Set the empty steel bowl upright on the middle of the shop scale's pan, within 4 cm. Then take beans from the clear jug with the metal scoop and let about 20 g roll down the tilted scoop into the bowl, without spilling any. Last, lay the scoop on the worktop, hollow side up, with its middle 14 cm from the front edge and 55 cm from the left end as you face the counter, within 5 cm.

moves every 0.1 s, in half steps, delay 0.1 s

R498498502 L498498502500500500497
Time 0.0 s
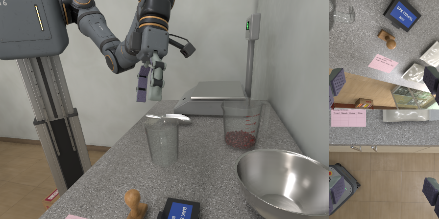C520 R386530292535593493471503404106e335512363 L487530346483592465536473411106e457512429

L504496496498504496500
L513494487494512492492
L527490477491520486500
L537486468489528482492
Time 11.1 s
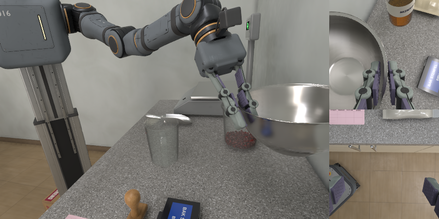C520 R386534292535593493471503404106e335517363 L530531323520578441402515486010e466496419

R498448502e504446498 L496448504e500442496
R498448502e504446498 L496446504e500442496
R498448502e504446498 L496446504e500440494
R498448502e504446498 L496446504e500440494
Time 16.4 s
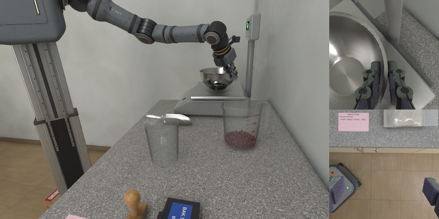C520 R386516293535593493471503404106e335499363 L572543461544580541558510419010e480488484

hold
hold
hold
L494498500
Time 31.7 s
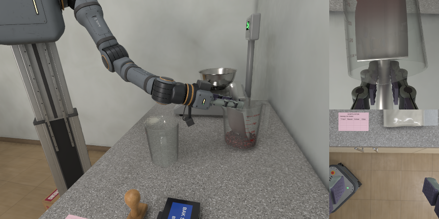C520 R386516293535593493471504404106e335499363 L550550389595529514488491599016e450512444

L498502502
L496498502500498504500
L494494500498496506500
L492492498496496508500
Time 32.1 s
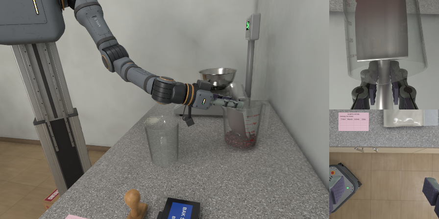C520 R386516292535593493471504404106e335499363 L550550389594530515488491599016e449513444

L496490502493492512500
L504488506491490516500
L519486513487486523500
L529486519485484529500
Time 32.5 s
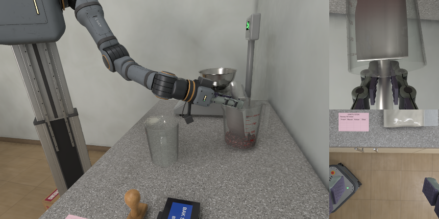C520 R386516293535593493471504404106e335499363 L551549389591538518483494598016e452511443

L533486521483480533500
L533486523481480533500
L531484523479480531500
L527480523479480529500
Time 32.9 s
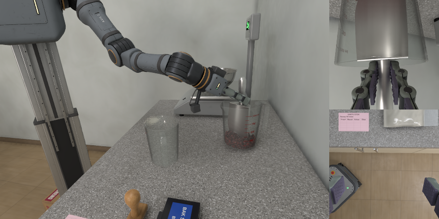C520 R386516292535593493471503404106e335499363 L557547393579557523472500596016e460504442

L523476523479480529500
L521472525477480529500
L519468527475480529500
L515462529475480527500
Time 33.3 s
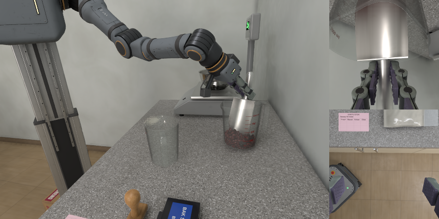C520 R386516292535593493471504404106e335499363 L562544397563574523459506591016e469497442

L513458531475480527500
L514458533473480525500
L512458534473480525500
L510460534471480523500
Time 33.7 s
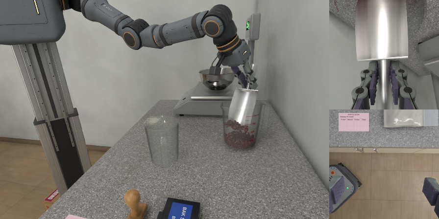C520 R386516293535593493471504404106e335499363 L565537402547587517447513584016e476489445

L506462536471480523500
L506466538471478521500
L502470540469478521500
L500474540469480519500
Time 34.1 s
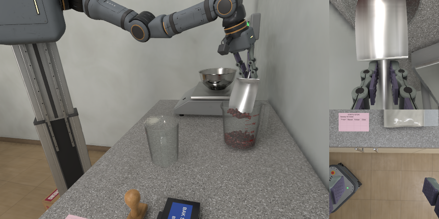C520 R386516293535593493471504404106e335499363 L567532408532595505434518573016e482484452

L498476540469480519500
L498480540469480519500
L494490538467480518500
L492500538467480516500
